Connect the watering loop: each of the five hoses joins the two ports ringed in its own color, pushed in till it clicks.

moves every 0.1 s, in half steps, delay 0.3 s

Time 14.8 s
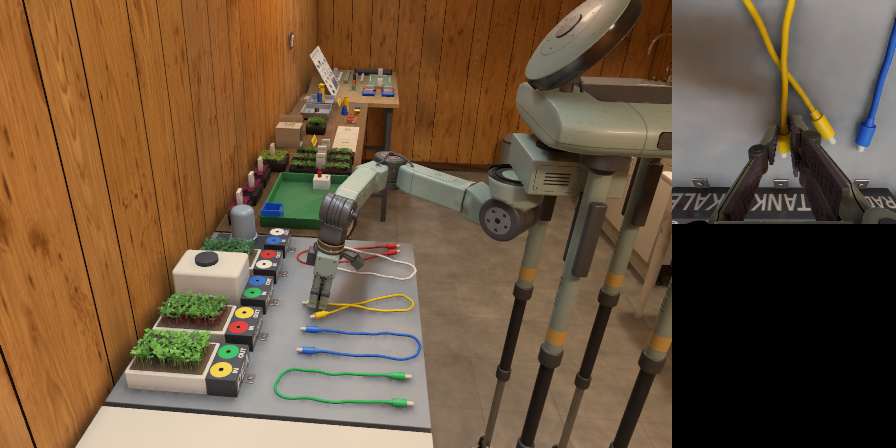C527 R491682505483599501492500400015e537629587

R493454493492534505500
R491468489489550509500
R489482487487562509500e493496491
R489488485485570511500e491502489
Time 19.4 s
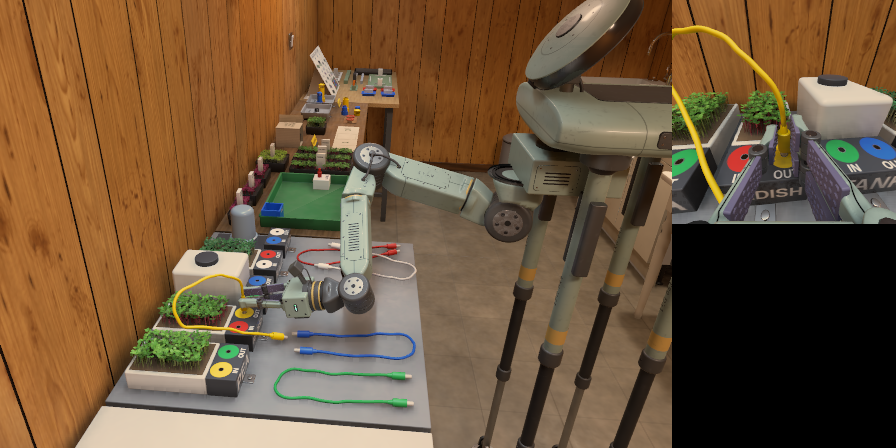C527 R452667482403520517517501598015e521614552

hold
R498514500498500496500
R496524500498500494500
R496530500497500492500
R494536500499498492500
R494538500499498492500
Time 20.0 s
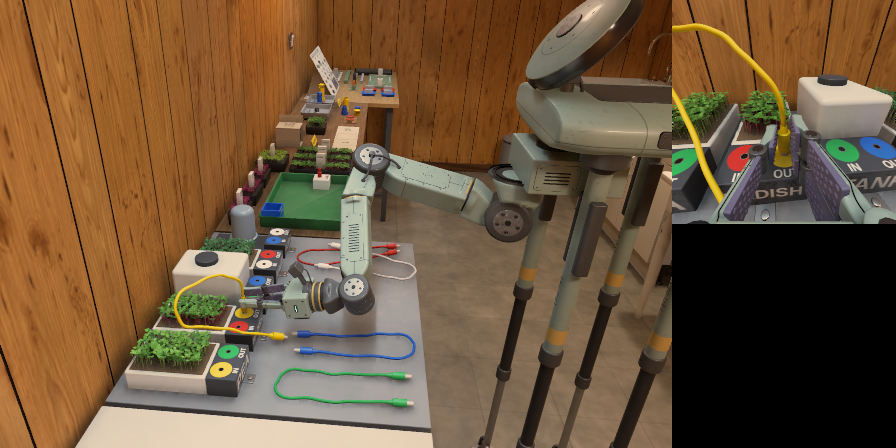C527 R452668482403520517517501598015e521614551

R494536500
R494542500
R494546500499500490500
R494550500
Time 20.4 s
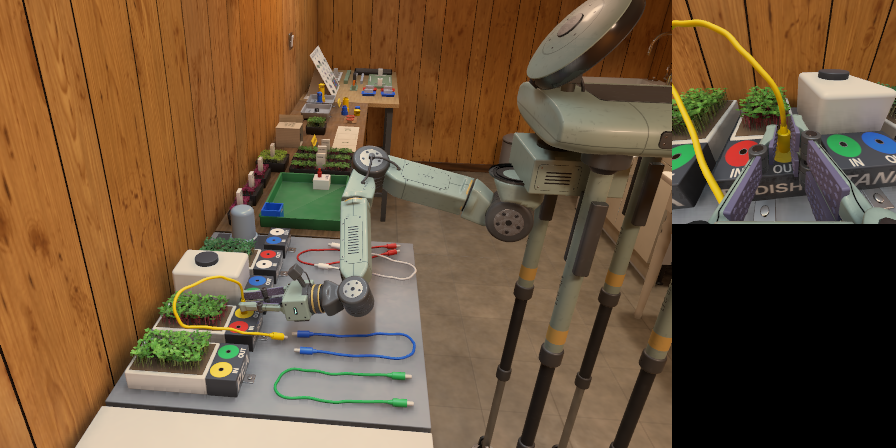C527 R452670482404521517517501598015e520616552

R494554500
R492556501
hold
hold
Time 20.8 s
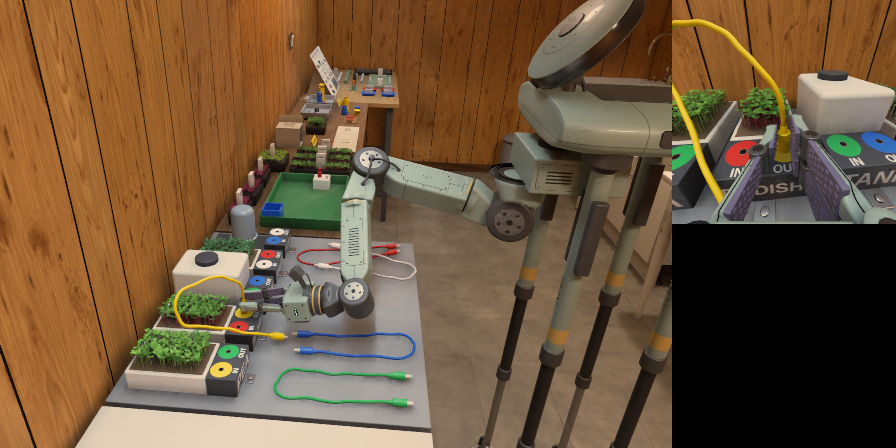C527 R452670482403519517518502598015e520617551

R496528500499498492500e503472488
R500504500500500498500e506452479
R500496500500500498500
R500492500
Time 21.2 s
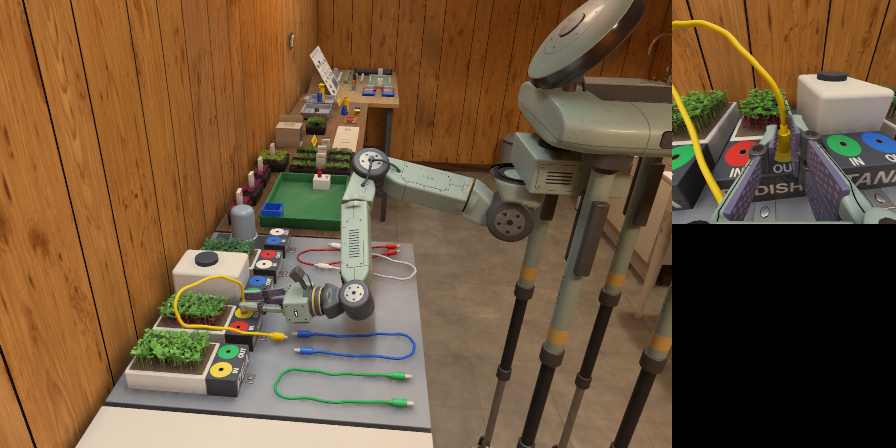C527 R452670482403518517518502598015e520618551

R500492500500500500500
hold
hold
R502492500500500502519
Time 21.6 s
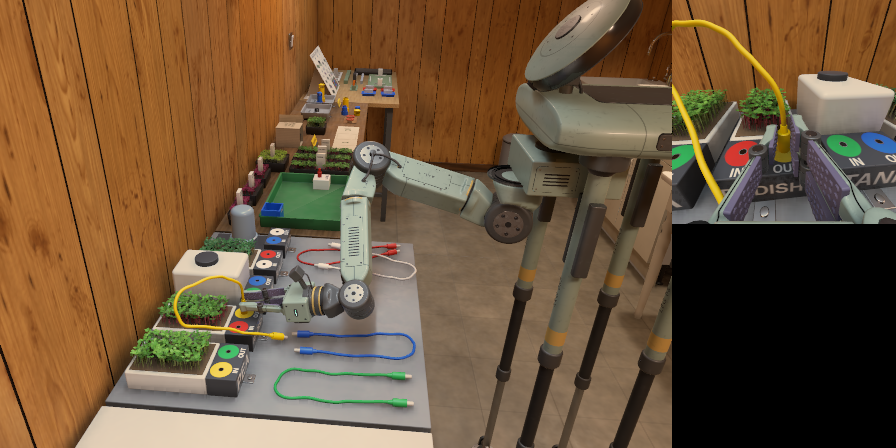C527 R452670482403518517518501598015e521611548

hold
hold
R500506500
hold
